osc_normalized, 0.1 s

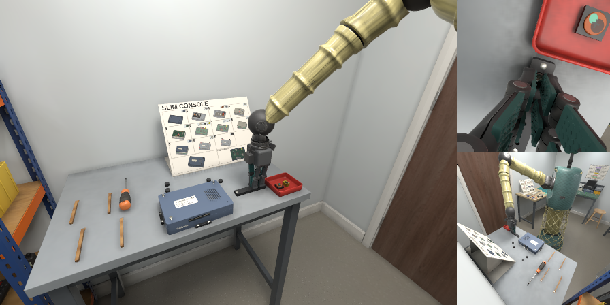R 658 -462 29, 0 0 -100, -91 42 0, 7. Base. Camera 329 110 472, 57 -70 -44, -77 -63 1

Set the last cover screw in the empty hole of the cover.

[0.001, -0.002, 0.012, 0.000, 0.000, 0.000, 0.91, 0.000, 0.000, 0.000]
